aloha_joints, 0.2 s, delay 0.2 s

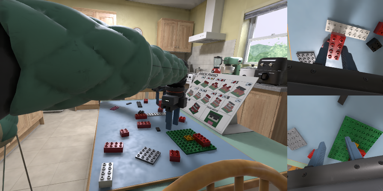R joints 97 10 -95 81 -84 87 -78, 818 166 80, 0 0 -100, 52 85 0, 48. L joints 74 64 -65 99 84 -101 -35, 771 484 80, 0 0 -100, -92 -38 0, 31. Torso joints 509. Camera 761 -355 309, -11 97 -22, 99 12 3
[1.296, 1.121, -1.138, 1.732, 1.471, -1.768, -0.604, 0.28, 1.687, 0.169, -1.660, 1.410, -1.459, 1.513, -1.360, 0.43, 0.509]

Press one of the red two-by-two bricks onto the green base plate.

[1.320, 1.001, -1.147, 1.690, 1.447, -1.784, -0.524, 0.00, 1.685, 0.201, -1.643, 1.548, -1.464, 1.517, -1.557, 0.43, 0.509]
